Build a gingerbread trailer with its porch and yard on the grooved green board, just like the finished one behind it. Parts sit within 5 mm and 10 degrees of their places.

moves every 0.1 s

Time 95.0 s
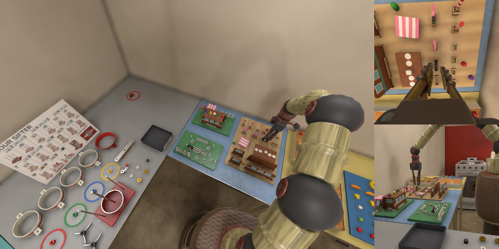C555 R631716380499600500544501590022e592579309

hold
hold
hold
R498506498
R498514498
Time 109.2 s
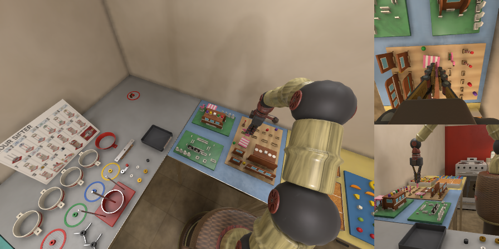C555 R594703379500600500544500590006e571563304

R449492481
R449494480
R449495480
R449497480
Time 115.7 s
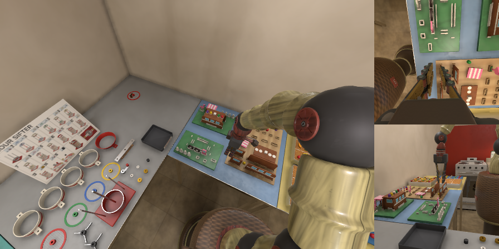C555 R560696341499600500544501590020e554544276

R554497478
R554499478
R554502478
R553504478
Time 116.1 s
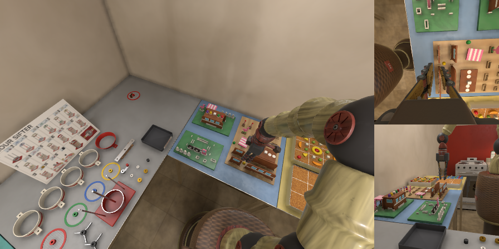C555 R579695334498600500544501590020e562544271

R552509478
R549513479
R540519483
R528522489
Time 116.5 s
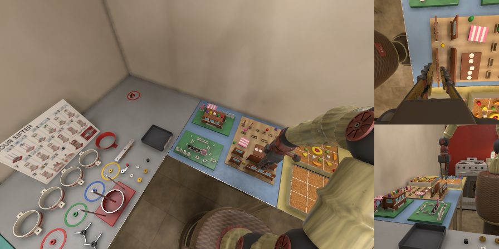C555 R601701325498600500544501590020e571546272

R514520494
R504514497
R500506498
R499501499
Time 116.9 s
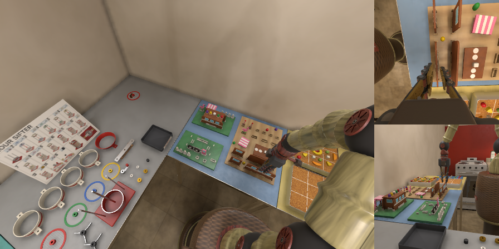C555 R604707323499600499544501590020e575550275

hold
hold
hold
hold
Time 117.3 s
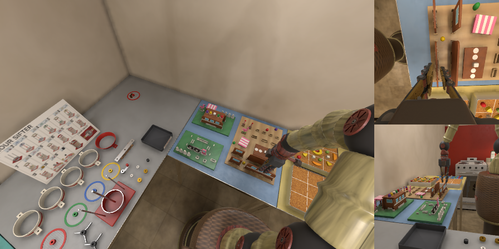C555 R604707324499600499544501590020e575550276

hold
R499498500
hold
hold
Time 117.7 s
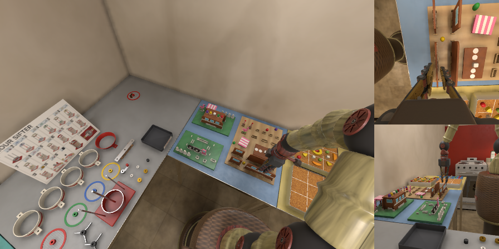C555 R604707324499600499544501590020e575550276

R500499499
hold
R500503499
R500511499
R500518498
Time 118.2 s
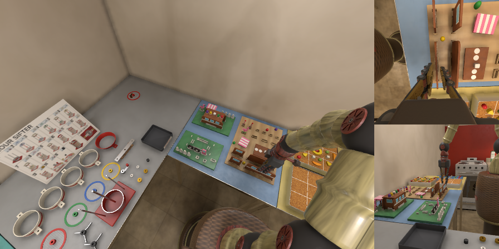C555 R605709324499600499544501590020e576551278

R500520499
R500515499
R500507499
hold
